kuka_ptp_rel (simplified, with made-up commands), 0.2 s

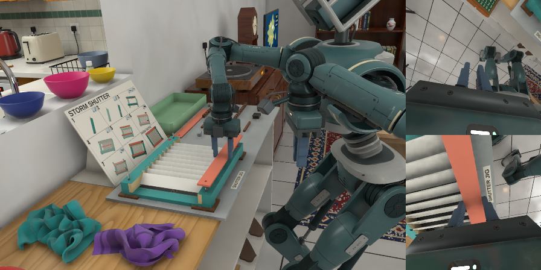R joints 101 20 -108 109 -85 74 21, 383 -29 103, 0 0 -100, -91 42 0, 39. L joints 104 90 -75 138 -67 109 -133, 255 330 253, 0 0 -100, -8 -100 0, 18. Torso joints 309. Base. Camera 510 1009 616, -6 -92 -39, -99 9 -5

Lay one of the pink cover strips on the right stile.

R: PTP_REL {A1 0.00, A2 0.18, A3 -0.03, A4 0.19, A5 -0.07, A6 -0.03, A7 0.02}
R: GRIP(0.0)
L: PTP_REL {A1 0.01, A2 -0.03, A3 0.01, A4 0.02, A5 0.02, A6 0.01, A7 0.05}
